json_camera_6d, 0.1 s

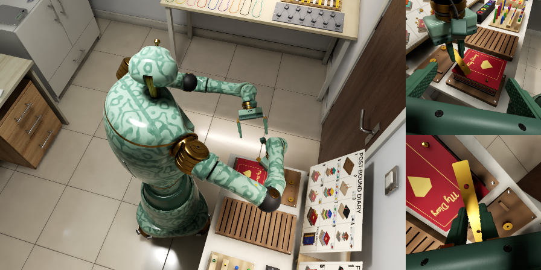R 315 156 1546, 1 52 86, 76 -56 33, 19. L 242 -6 1538, 14 99 -7, -98 15 14, 110. Base. Camera 1521, -2 -51 -86
{"right": {"position": [0.315, 0.156, 1.546], "rotation": [-0.650, -0.647, 0.400, 0.760, -0.561, 0.328], "gripper": 0.019}, "left": {"position": [0.242, -0.006, 1.538], "rotation": [-0.148, -0.052, -0.988, -0.980, 0.145, 0.139], "gripper": 0.110}, "base": [0.000, 0.000, 0.000]}

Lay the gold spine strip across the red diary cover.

{"right": {"position": [0.296, 0.145, 1.552], "rotation": [-0.766, -0.545, 0.340, 0.642, -0.660, 0.390], "gripper": 0.000}, "left": {"position": [0.242, -0.006, 1.538], "rotation": [-0.148, -0.052, -0.988, -0.980, 0.145, 0.139], "gripper": 0.110}, "base": [0.000, 0.000, 0.000]}
